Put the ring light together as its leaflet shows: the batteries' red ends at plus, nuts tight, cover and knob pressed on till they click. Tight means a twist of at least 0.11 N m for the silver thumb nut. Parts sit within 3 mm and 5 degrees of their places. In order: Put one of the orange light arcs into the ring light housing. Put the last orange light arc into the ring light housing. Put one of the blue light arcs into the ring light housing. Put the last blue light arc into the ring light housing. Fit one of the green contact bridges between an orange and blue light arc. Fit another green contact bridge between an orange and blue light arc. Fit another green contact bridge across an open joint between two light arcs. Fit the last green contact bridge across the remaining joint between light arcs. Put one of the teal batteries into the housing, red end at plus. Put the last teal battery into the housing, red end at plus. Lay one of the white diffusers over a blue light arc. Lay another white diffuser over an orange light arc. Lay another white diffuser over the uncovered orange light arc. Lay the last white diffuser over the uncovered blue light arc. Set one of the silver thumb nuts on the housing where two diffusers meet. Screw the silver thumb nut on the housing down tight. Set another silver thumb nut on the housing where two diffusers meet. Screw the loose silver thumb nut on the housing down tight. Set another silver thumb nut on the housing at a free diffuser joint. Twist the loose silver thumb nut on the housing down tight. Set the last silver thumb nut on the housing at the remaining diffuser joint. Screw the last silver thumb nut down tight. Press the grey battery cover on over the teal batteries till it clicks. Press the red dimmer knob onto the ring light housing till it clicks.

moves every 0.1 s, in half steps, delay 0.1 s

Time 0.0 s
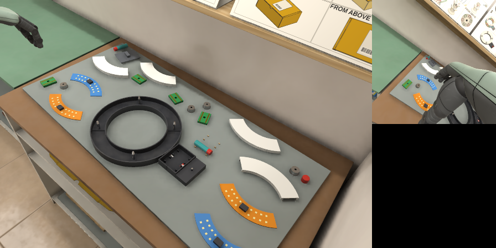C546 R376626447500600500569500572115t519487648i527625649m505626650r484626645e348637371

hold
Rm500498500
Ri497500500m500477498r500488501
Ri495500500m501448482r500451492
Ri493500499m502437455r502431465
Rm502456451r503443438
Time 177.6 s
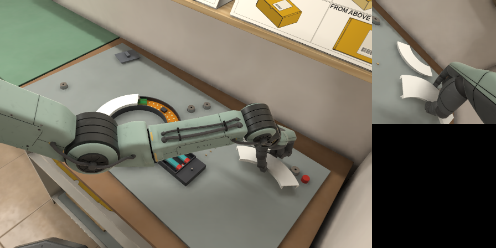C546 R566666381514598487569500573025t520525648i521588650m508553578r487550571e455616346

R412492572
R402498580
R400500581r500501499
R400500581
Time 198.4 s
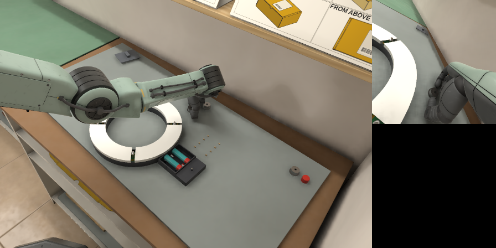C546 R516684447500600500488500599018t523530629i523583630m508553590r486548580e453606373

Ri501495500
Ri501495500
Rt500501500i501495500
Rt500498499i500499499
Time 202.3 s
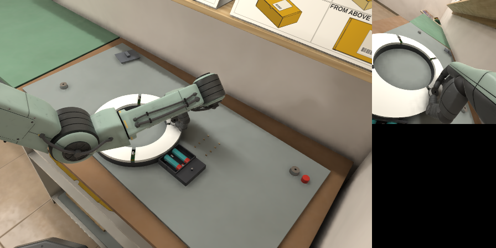C546 R501675421499600503457497590009t523536628i524575630m508554576r486551568e440625357

R499502498500564500500
R499502496500568500500
R499502496502570499500
R497502497501570497500
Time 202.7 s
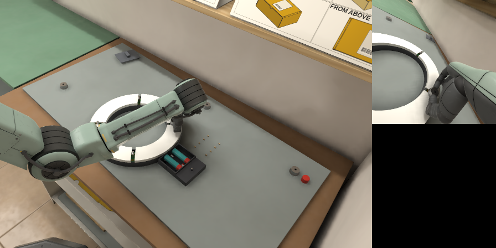C546 R501675420500600503504497600009t523536628i524575630m508554576r486552568e427635351

R497502499499568498500
R497502499500568500500
R496502500500566500500
R496502500499564498500
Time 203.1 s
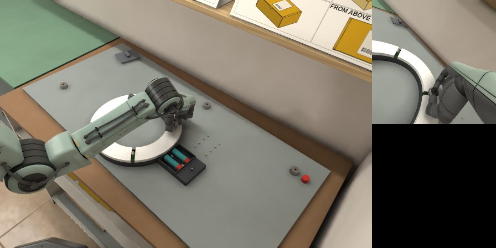C546 R501675420502600502548497588009t523536628i524575630m508554576r486552568e417639349

R496502500499564498500
R496502500499564498500
R496500500500562500500
R496502501500564500500
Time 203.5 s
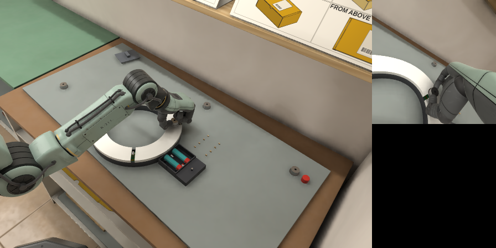C546 R501675419503600501584497554009t523536628i524575630m508554576r486552568e410641349

R496502501499566498500
R496502501499566498500
R497502503498566501500
R497502503498568501500
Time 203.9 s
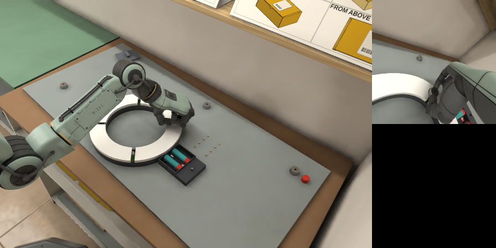C546 R500675419503600500600497501009t523536628i524575630m508554576r486552568e410640357

R497500503498570501500
R497500503498570501500
R497502503498568501500
R498502505498568501500
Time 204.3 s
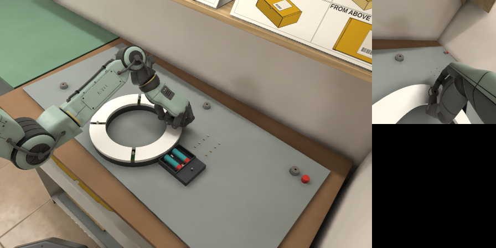C546 R500675419502600499587497450009t523536628i524575630m508554576r486552568e416634368

R498500505498570501500
R498500505498560501500
R500500504500542500500
R499500503500526500500
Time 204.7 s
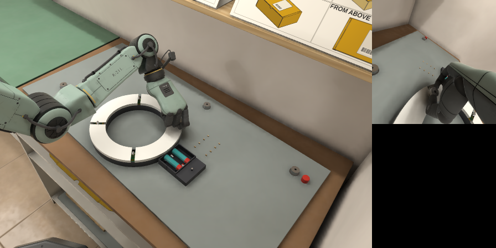C546 R499675419502600497555497416009t523536628i524575630m508554576r486552568e424625379

hold
hold
Rt500507497i501492496
R501500502501498502500t500503499i500497499
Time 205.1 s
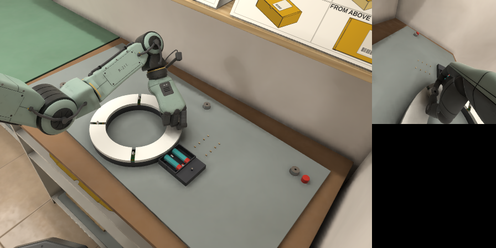C546 R499675419501600497548497412009t523536628i524575630m508554576r486552568e425624380

R501500502501496502500t500499500i501500500
R501502502500494500500i500501500
R501502502500480500500t500499500
R500500500500462500500t500499500i499501500
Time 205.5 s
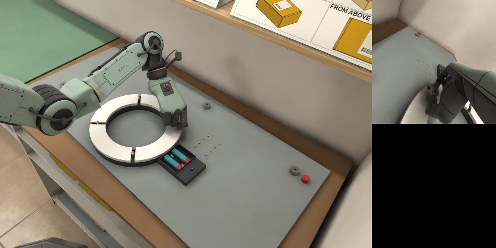C546 R499675420501600497552497415011t523535628i524577631m508554576r486552568e424625378

R501500497502448499500t500497500i500502500
R501500497503438501500i500503500
R501500497503434501500
R504500499502434499500m500499506r500498505
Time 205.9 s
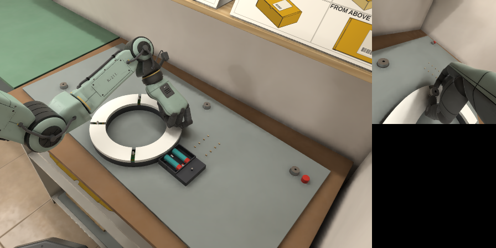C546 R499675420500600499583499444015t523533628i523579631m508554576r486552568e416634368

R504500499502434499500m500500507r500499506
R502500499503434501500m500500507r500499506
R502500499503434501500m500500507r500499506
R502500499502434499500t499500500m500499506r500498505
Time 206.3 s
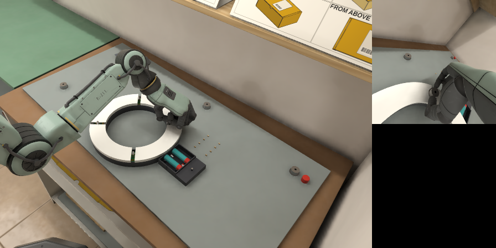C546 R500675419500600499599500486015t523532628i523580631m508553583r486550574e412638359

R503502501500434500500r500499504
R503502501501436502500
R503500501503436501500m500500501
R503500501503436501500
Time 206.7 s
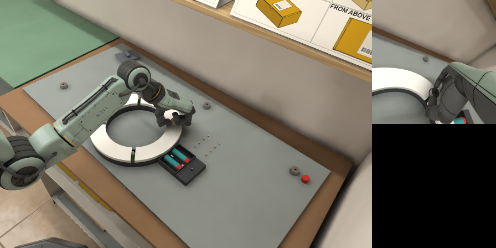C546 R500675420500600499593500536014t522532628i523580631m508552589r486549579e410641352

R501500502503438501500
R501500502503438501500
R501502502501436502500
R501500502501434502500
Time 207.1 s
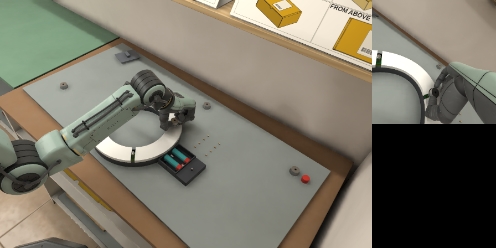C546 R501675420501600500561500580015t522532628i523580631m508552589r486549579e417639350

R501500502501432502500
R501500502501432502500
R501500502501434502500
R501500502501434502500
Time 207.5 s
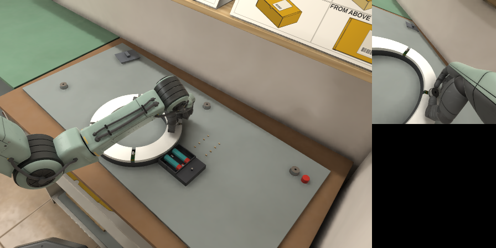C546 R501675420501600500513500599015t522532628i523580631m508552589r486549579e428634352

R501498502501432502500
R499498503499432503500
R499498503499434503500
R496498501499434503500
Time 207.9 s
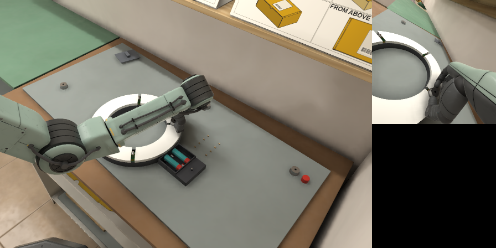C546 R501675421501600500462500592015t522532628i523580631m508552589r486549579e441624358

R496498501499434503500
R498498501498434501500
R498498501498436501500
R498498501498440501500
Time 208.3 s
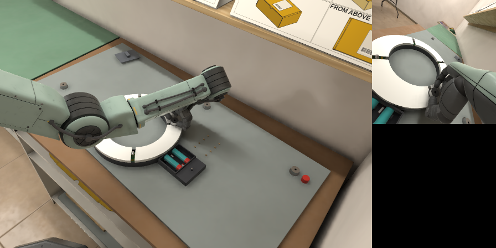C546 R500675421501600500421500562015t522532628i523580631m508552589r486549579e453610367

R498498501500448500500
R498498501500462500500
R498498501498476501500
hold
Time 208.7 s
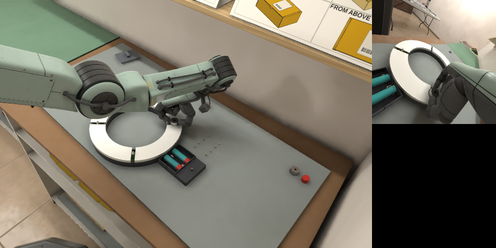C546 R500675421500600500405500530015t522532628i523580631m508552589r486549579e459598374

hold
hold
R500500500500502500500t500501500i500498500
R500500500500504500500t500505500i500495500
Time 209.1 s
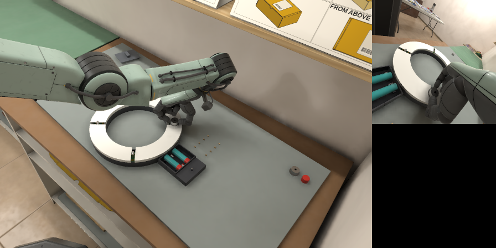C546 R500675421500600500404500529015t522532628i523580631m508552589r486549579e459598375

Ri500495500
R500500500500504500500t500499500i500495500
Ri501495500
R500500500500506500500t501501499i501498499
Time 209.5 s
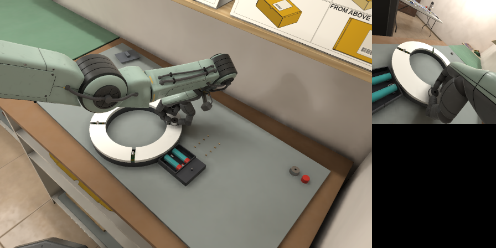C546 R500675421500600500405500531011t522533629i524575631m508552589r486549579e459599374

R502502499500520500500t501507498i501495497m500500497r500500498
R502502499502536499500t501509497i501495496m500500496r500500496
R502500499502550499500t501506498i501495498m500500496
R502500499500560500500t501506498i501494498m500500496r500500497
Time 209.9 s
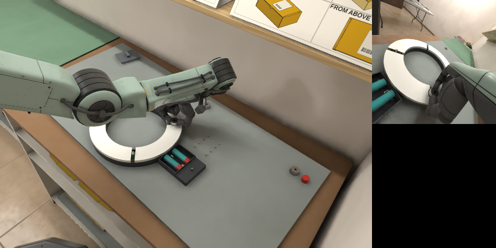C546 R500675421500600500416500554009t522535628i524574630m508553586r486549576e454609368

R502500499500566500500t501507497i501493497m500500496r500500497
R500502500500566500500t501508497i501491496m500500496r500500497
R499502498502566499500m500500496r500501497
R499500498502568499500m500500496r500501497
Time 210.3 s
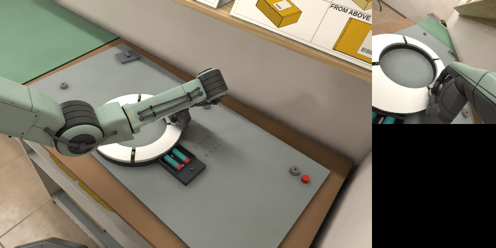C546 R501675421500600500453500588008t522536628i524574630m508553580r486549572e443623359

R499500498500568500500m500500497r500501497
R499502498500566500500t501508496m500501497r500501497
R499502498499566498500
R499500498499566498500
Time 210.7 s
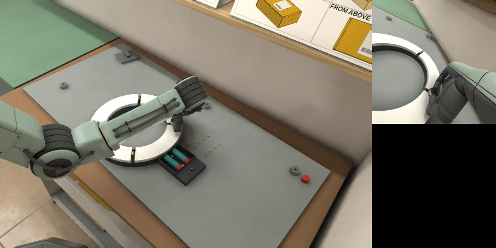C546 R501675420500600500503500600009t522536628i524574630m508554576r486550568e430633353

R498502501500566500500r500501499
R498502501500568500500
R497500499499568498500
R497500499499566498500
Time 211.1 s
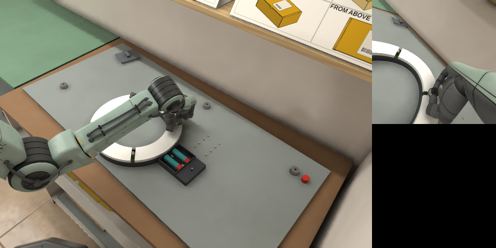C546 R501675420499600501553500585009t522536628i524574631m508554576r486551568e418639350

R498502501499564498500
R498502501497564499500
R498500501497564499500
R498500501498564501500
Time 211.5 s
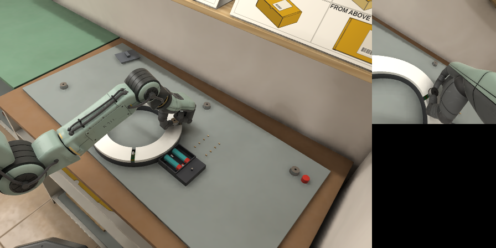C546 R501675419500600501587500550009t522536628i524574630m508554576r486551568e411641350

R498500501498566501500
R496500501497566499500
R496502501497566499500
R499502503498566501500
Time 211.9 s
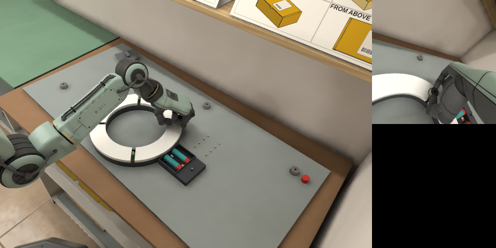C546 R500675419500600501600500508009t522536628i524575630m508554576r486551568e410640354

R499500503498566501500
R499500503498568501500
R499500503498568501500
R499500503498568501500
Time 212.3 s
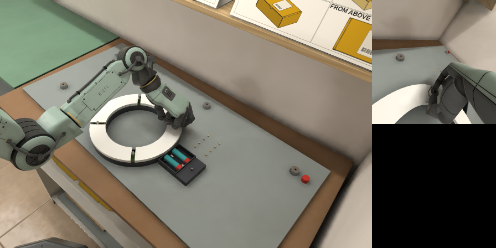C546 R500675419501600501587500451009t522536628i524574630m508554576r486551568e415635366

R499500503499566503500
R499500503499566503500
R499500503499554503500
R501500502499536503500
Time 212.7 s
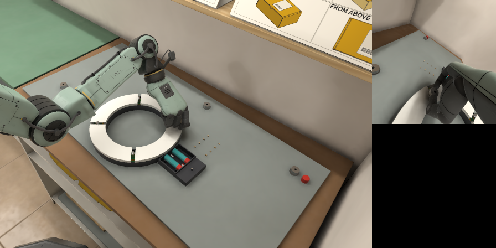C546 R499675419501600501555500417009t522536628i524575630m508554576r486551568e423627377

R501500502499520503500
hold
hold
Rt501507498
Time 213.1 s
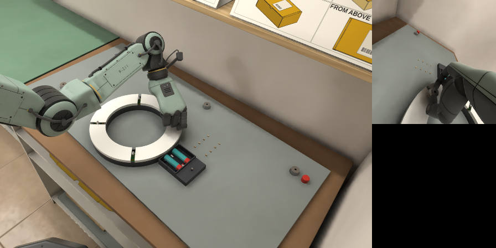C546 R499675419500600500548500412009t522536628i524575630m508554576r486551568e425624379

R501500502500498500500t501503499i501496498
R501500502500496500500t500500499i500499500
R500500500500492500500t500499500i500501500
R502500499500480500500
R502500499500464500500t500499500i500501500
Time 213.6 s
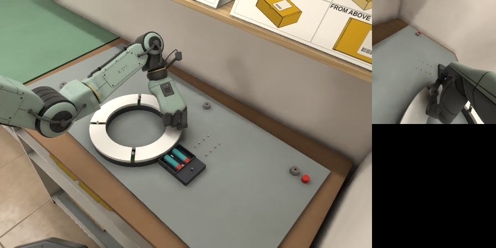C546 R499675419500600500553500415011t522535629i523576631m508554576r486551568e423626377

R502500499500448500500t500498500i500502500
R501502497500438500500t500496501i500504500
R501502497500434500500t500497500m500500501r500500501
R502500499502434499500t500499500i499502500m500499506r500498505
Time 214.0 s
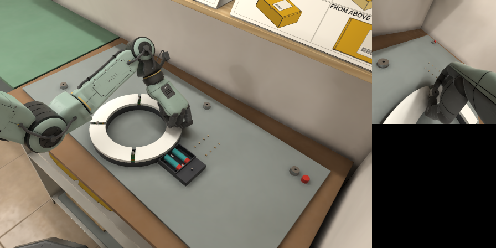C546 R500675419500600500583500444015t522532629i524579631m508554576r486551568e416634367

R502500499502434499500m500500507r500499506
R502500499502432499500t500501500m500500507r500499506
R503500501502432499500m500500507r500499506
R503500501502434499500m500499506r500499505
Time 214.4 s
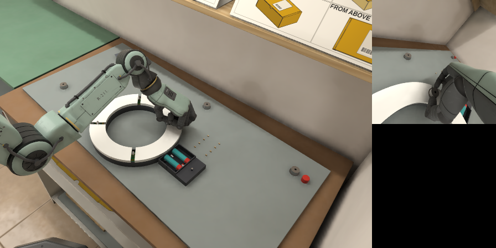C546 R500675419500600500600500493016t522532629i523580631m508553584r486550575e411639357

R501502502502436499500r500499504
R500502500502436499500
R503500501502436499500
R503500501501436502500
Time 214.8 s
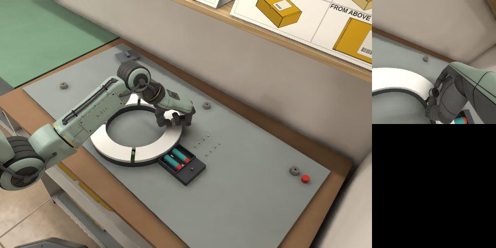C546 R501675420501600500591500542015t522532629i523580631m508552589r487548579e410641351

R501500502501436502500
R501500502503436501500
R501500502503436501500
R501500502501434502500
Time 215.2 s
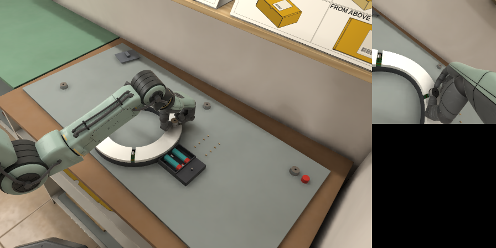C546 R501675420501600500560500580015t522532629i523580631m508552589r487548580e416639350

R501500502501434502500
R501500504501434502500
R499500503501432502500
R499500503501432502500
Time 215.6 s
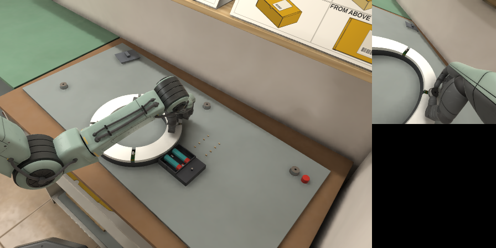C546 R501675421501600500513500599015t522532629i523580631m508552589r486548580e428634352

R499500503499434503500
R499498503499434503500
R498498501499434503500
R498498501499432503500
